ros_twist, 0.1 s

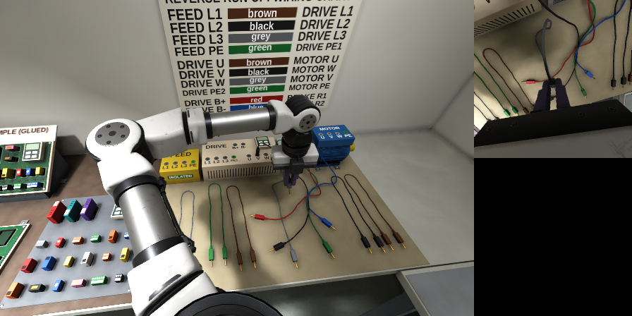R 633 -199 139, -1 -6 -100, -8 -99 6, 11. Base. Head -6 43. Camera 252 -8 608, 72 -7 -69, -10 -100 0

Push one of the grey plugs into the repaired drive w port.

twist: {linear: {x: 0.152, y: 0.025, z: 0.052}, angular: {x: -0.10, y: -0.67, z: -0.08}}
gripper: {position: 0.000}
cmd_vel: {linear: {x: 0.000, y: 0.000}, angular: {z: 0.00}}
head: {pan: 0.00, tilt: 0.00}
